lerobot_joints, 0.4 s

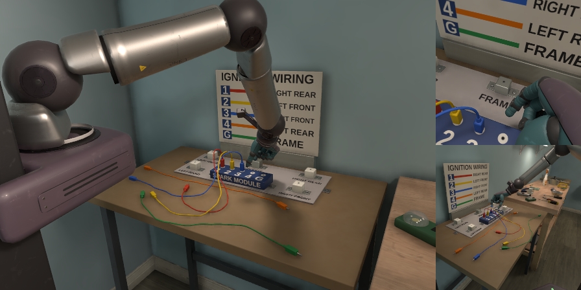R joints 46 79 32 73 45 18 -70, 665 -131 86, 6 49 -87, 100 -10 2, 26, tips 15 18 124, 15 75 125, 6 44 74, -10 40 66, -22 39 60. Torso joints 882. Base. Camera -294 -489 503, 84 43 -33, 44 -90 -5
{"j1.pos": 45.9, "j2.pos": 78.8, "j3.pos": 32.3, "j4.pos": 72.9, "j5.pos": 44.6, "j6.pos": 17.6, "j7.pos": -69.8, "grip.pos": 27, "thumb_x.pos": 15.2, "thumb_y.pos": 18.0, "thumb_z.pos": 124.0, "index_x.pos": 15.2, "index_y.pos": 75.1, "index_z.pos": 125.2, "middle_x.pos": 6.0, "middle_y.pos": 43.6, "middle_z.pos": 74.2, "ring_x.pos": -9.9, "ring_y.pos": 40.3, "ring_z.pos": 65.9, "little_x.pos": -21.6, "little_y.pos": 39.3, "little_z.pos": 59.6, "t1.pos": 881.7, "forward.pos": 0.0, "left.pos": 0.0, "turn_left.pos": 0.0}

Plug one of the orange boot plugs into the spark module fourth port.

{"j1.pos": 45.5, "j2.pos": 71.0, "j3.pos": 32.4, "j4.pos": 86.3, "j5.pos": 43.6, "j6.pos": -7.0, "j7.pos": -72.3, "grip.pos": 28, "thumb_x.pos": 15.1, "thumb_y.pos": 18.1, "thumb_z.pos": 124.0, "index_x.pos": 14.9, "index_y.pos": 75.7, "index_z.pos": 125.4, "middle_x.pos": 5.7, "middle_y.pos": 43.8, "middle_z.pos": 73.7, "ring_x.pos": -10.0, "ring_y.pos": 40.3, "ring_z.pos": 66.1, "little_x.pos": -21.4, "little_y.pos": 39.3, "little_z.pos": 59.7, "t1.pos": 881.7, "forward.pos": 0.0, "left.pos": 0.0, "turn_left.pos": 0.0}
